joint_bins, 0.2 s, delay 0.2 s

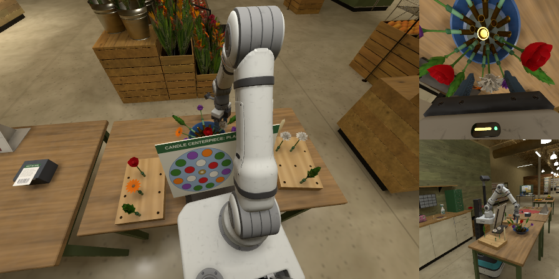R joints 6 33 112 -3 40 135, 527 -60 191, -10 -3 -99, 66 -75 -5, 69. Torso joints 608. Base. Head -14 54. Camera -5 133 830, 57 -14 -81, -24 -97 0

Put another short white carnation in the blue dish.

130 119 125 128 140 125 161 128 128 128 128 128 128
